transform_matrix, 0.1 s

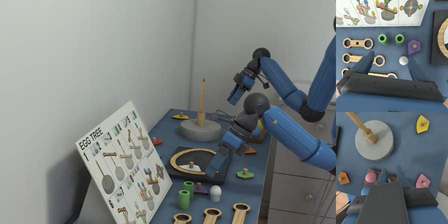R 493 -383 132, 46 19 -87, 39 -92 0, 28. L 445 347 113, 44 16 -88, -10 -97 -22, 94. Base. Camera 264 1714 686, 23 -93 -28, -97 -25 5
right matrix: 0.801 0.387 0.456 0.493 0.337 -0.922 0.191 -0.383 0.494 0.001 -0.869 0.132; gripper: 0.028
left matrix: 0.892 -0.100 0.442 0.445 -0.187 -0.969 0.159 0.347 0.412 -0.225 -0.883 0.113; gripper: 0.094
base: 0.000 0.000 0.000

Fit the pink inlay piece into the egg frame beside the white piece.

right matrix: 0.784 0.431 0.446 0.487 0.375 -0.902 0.213 -0.434 0.494 0.000 -0.869 0.126
left matrix: 0.892 -0.100 0.442 0.445 -0.187 -0.969 0.160 0.347 0.412 -0.225 -0.883 0.113
